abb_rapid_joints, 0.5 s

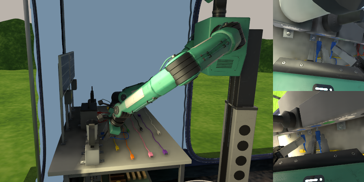R joints 43 -5 -57 52 42 -47 36, 676 173 50, 32 52 -79, 19 -85 -49, 13. L joints 66 46 -107 84 -117 19 -107, 660 249 50, 46 -38 -80, 18 -85 50, 13. Torso joints 800. Base. Camera 486 1308 509, 2 -98 -20, -100 -2 2
T_ROB_R: MoveAbsJ [42.5,-5.4,-57.1,52.5,42.4,-46.8,36.0], vmax, fine, tool0;
T_ROB_R: g_MoveTo 12.8;
T_ROB_L: MoveAbsJ [65.9,46.1,-106.7,83.7,-117.3,18.8,-107.4], vmax, fine, tool0;
T_ROB_L: g_MoveTo 12.8;
Set_torso [799.7];
Set_base [0.0,0.0,0.0];

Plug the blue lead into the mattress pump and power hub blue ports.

T_ROB_R: MoveAbsJ [44.7,-8.0,-56.2,45.8,44.4,-44.0,32.1], vmax, fine, tool0;
T_ROB_R: g_MoveTo 0.0;
T_ROB_L: MoveAbsJ [67.9,43.9,-109.6,79.3,-111.7,16.3,-111.3], vmax, fine, tool0;
T_ROB_L: g_MoveTo 0.0;
Set_torso [800.6];
Set_base [-0.4,-0.1,0.0];
